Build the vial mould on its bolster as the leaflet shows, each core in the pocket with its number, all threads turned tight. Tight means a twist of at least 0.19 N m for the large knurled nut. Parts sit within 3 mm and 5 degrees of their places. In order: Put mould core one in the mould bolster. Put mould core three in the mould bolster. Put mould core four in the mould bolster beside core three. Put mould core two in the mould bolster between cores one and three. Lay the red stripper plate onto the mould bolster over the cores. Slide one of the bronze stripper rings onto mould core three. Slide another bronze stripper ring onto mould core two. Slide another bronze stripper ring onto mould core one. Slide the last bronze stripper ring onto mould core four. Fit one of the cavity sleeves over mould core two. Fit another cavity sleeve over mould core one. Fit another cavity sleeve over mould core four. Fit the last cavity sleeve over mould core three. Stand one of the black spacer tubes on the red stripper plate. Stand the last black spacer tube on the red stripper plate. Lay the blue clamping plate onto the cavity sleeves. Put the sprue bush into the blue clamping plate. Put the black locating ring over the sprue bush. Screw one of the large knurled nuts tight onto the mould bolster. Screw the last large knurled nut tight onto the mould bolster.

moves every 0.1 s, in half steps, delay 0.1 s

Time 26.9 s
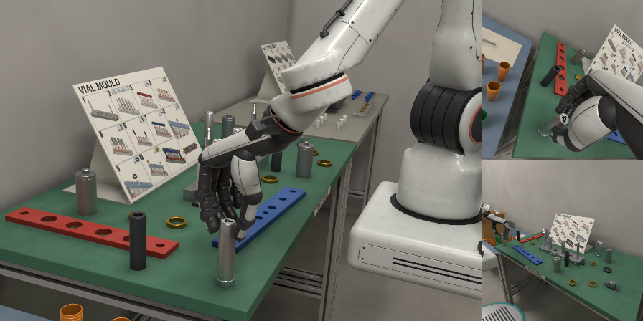C517 R500594453499600500424500565025t521542676i530588678m505589678r482588673l461593656e591460480

R502512502t501503499i500497499m501498499r500495500l500494499
Rt502518493i500491496m501495496
Rt503531487i499483493m501491495
Rt503535486i499481493m501489495
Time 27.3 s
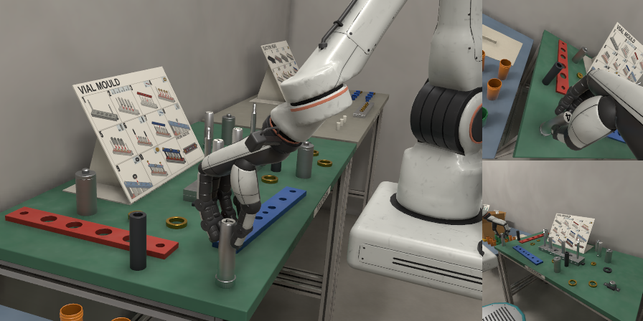C517 R500597453499600500424499565020t522545676i530586678m506587678r482582672l461586655e589460478

Rt502528490i499483494m500489496r500499500l500498500
Rt502523493i499486496m500490497
Rr500499500
Rt502523492
hold
R501496504
R498480513500498500500
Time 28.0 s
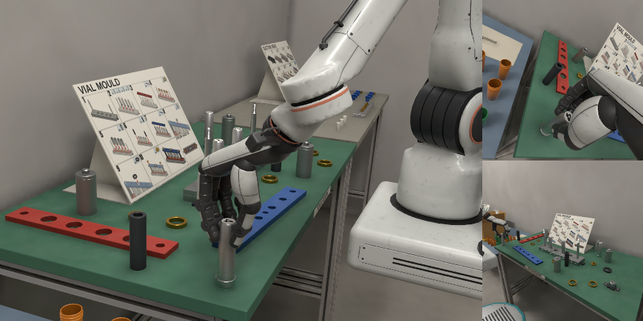C517 R499596453499600500424499565018t522546676i531585678m505587678r482581672l461583655e589460478

R493460524t502525492i498485495m501489496
R483444546500496500500t502528490i498484494m502487494
R475440568500494500500t503531488i498482493m502486494
R472440585500492500500t503533486i499481492m502485493
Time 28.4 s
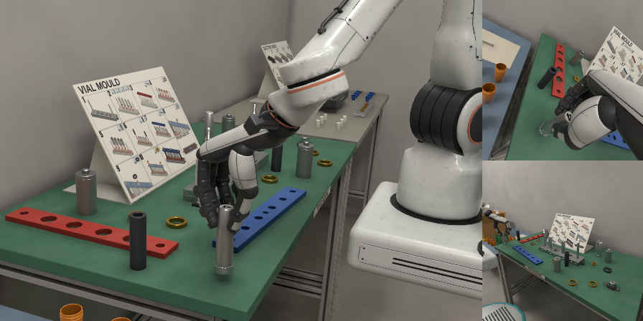C517 R498590459499600500423499563017t522548676i530585678m505588679r482581672l461583655e595459483

R471440591500492500500t503532487m501485493
R472442593500492502500
R474444595502492502500
R479446596502492502500
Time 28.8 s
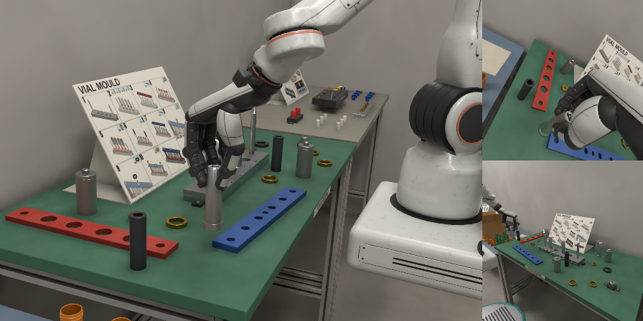C517 R491578478500600499419501558017t522548675i531584677m505588679r482581672l461583655e606459487

R480444596502492502500
R485442597502492502500
R486444595502492502500
R489444596503492504500
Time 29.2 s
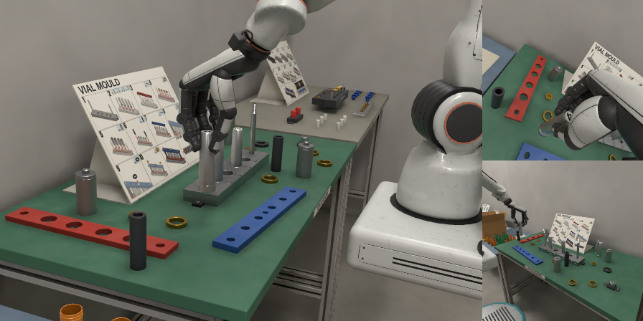C517 R487568499500600499415501553016t522548675i531583677m505588679r482581672l461583655e612460485

R491444598503492504500
R497446598502492502500
R500444600504492499500i497482493m502484492
R501446598504492499500
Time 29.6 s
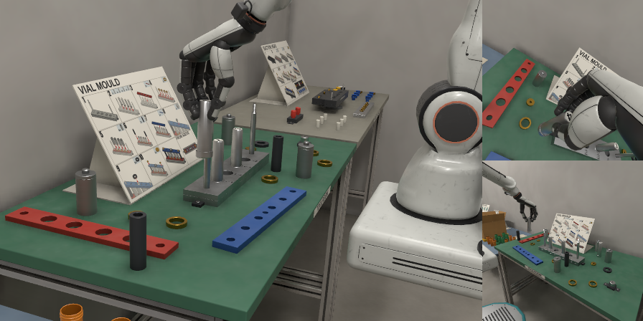C517 R485557520499600499412500547016t522548675i531583677m505588679r482581672l461583655e611460481

R503446597502492502500
R510454598502492502500
R514464601502490502500
R517482605502490500500
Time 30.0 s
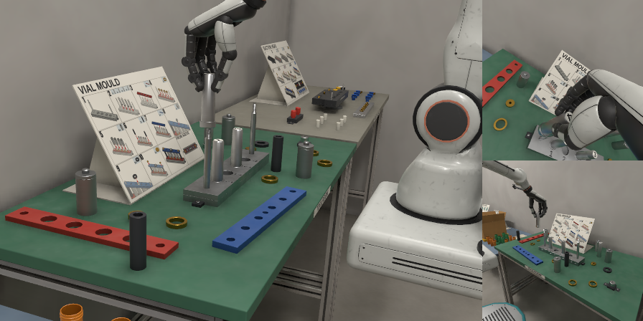C517 R486546541499600499409500541017t522548675i530583677m506588679r482581672l461583655e605459482

R519498606502492500500
R523512605502492500500
R527518603502490500500
R530520600502490502500
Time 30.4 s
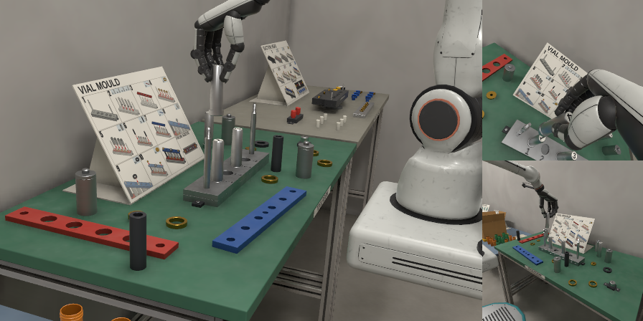C517 R489546564500600499406500534017t522548675i530583677m506588679r482581672l461583655e595459489

R534520599502492502500
R538522598502492500500
R540522596502492500500
R544522595502492500500
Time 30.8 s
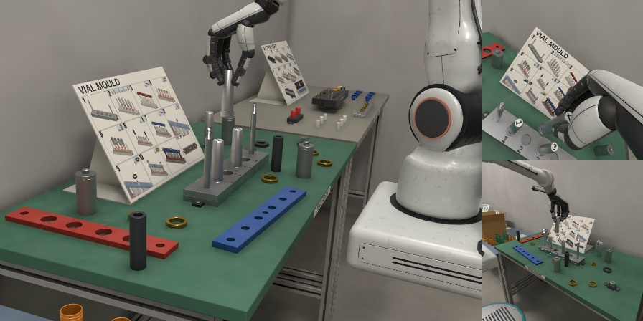C517 R496552587499600499404500527017t522548675i530583677m506588679r482581672l461583655e587461502

R545522593502492500500
R544532587502492500500
R539548574502494500500
R528572547502496500500t502531488i499483494m501483493
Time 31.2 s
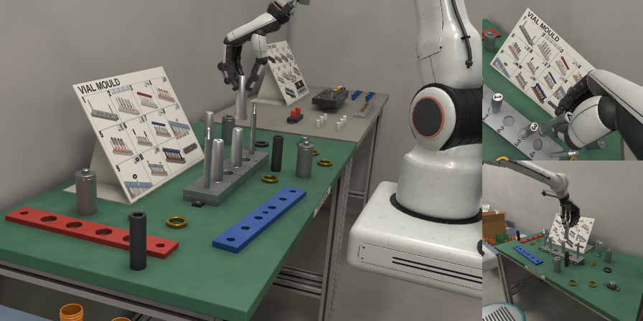C517 R505558607500600499402500520017t522548675i530583677m506588679r482581672l461583655e583466517

R514588518
R504586499
R501572496
R501550494
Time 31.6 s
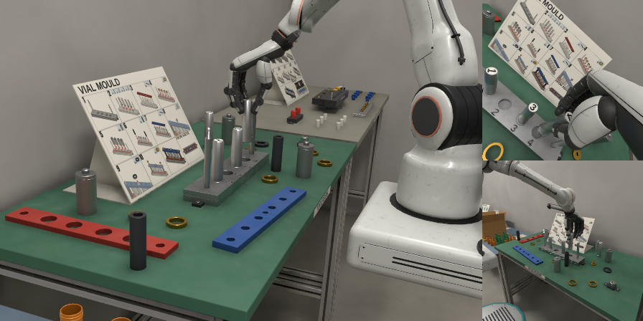C517 R509577615500600499402500518017t522548675i530583677m506588679r482581672l461583655e581472527

R501530494
R501512496m501482492
hold
hold
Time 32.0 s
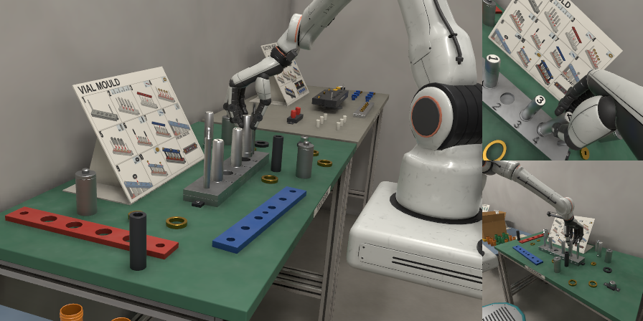C517 R509586614500600500402500518017t522548675i530583677m506588679r482581672l461583655e579474530

hold
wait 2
R501492496
hold
R501492496
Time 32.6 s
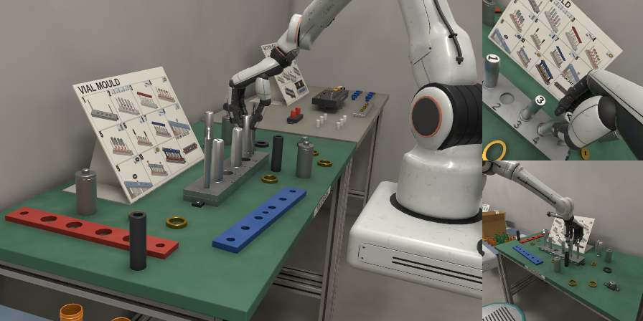C517 R509586614500600500402500518017t522548675i530583677m506588679r482581672l461583655e579474530

hold
hold
hold
R501496496503500504500
R503500493507500507500
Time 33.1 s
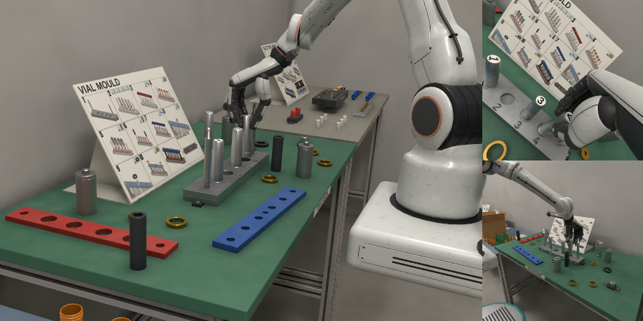C517 R509586614500600500402500518017t522548675i530583677m506588679r482581672l461583655e579473530

R504504491511500506500
R503506493509500504500
R501504496
R502504498t501531488m501481491
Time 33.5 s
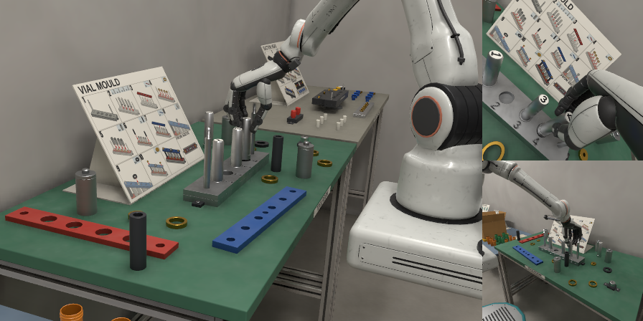C517 R509588613496600506402495518017t522548675i530583677m506588679r482581672l461583655e581472528

R502504498
R502506498
R502506498
R502506498
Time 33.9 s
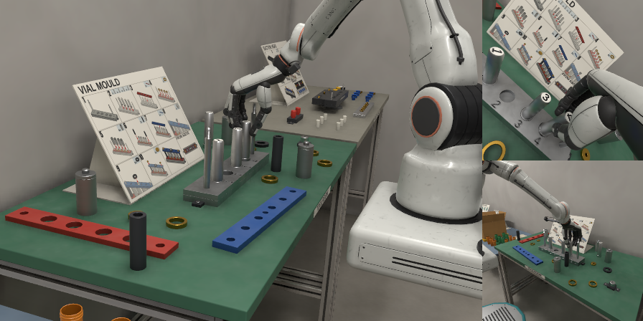C517 R509591613496600506402495518017t522548675i530583677m506588679r482581672l461583655e580473528

R502504498
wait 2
R502500498t501520493i499489496m501487494
Rt500505499i500497499m500497499
Rt500499500i500501500m500501500r500501500l500501500
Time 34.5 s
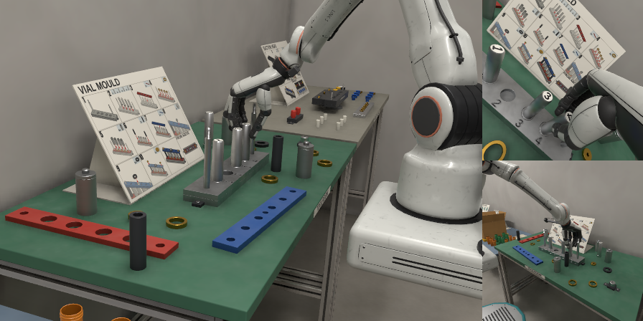C517 R509592613496600506402495518017t522548675i530584677m506588679r482581672l461583655e580473529

Rt500499500i500501500m500501500r500502500l500502500
Rt500499500i500502500m500502500r500503500l500503500
Rt500498500i500502500m500502500r500503500l500503500
Rt500493500i500508500m500506499r500509500l500509500
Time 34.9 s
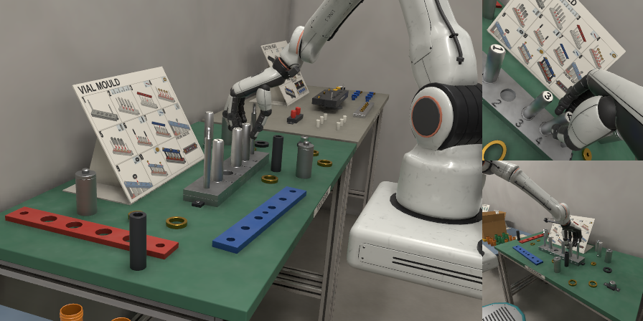C517 R509592613496600506402495518022t522545676i530586678m505591679r482583672l461586655e580473529

Rt499487500i499515500m500510499r500517500l500513501
Rt500486501i499516500m500512499r500517500l500515501
Ri500510500m500507500r500512500l500513500
hold
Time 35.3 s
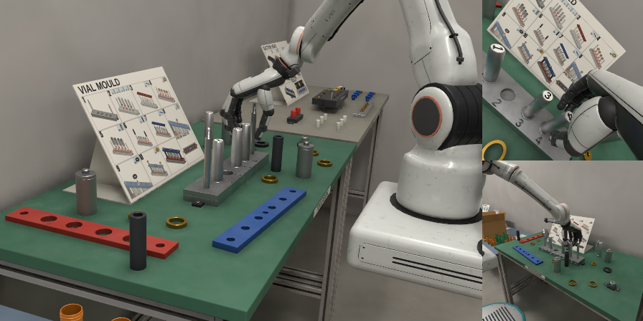C517 R509592613496600506402495518050t521531676i529603678m505603678r482601672l461602656e580473529

Rt500499500
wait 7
R500496498
R500490498
R502470500
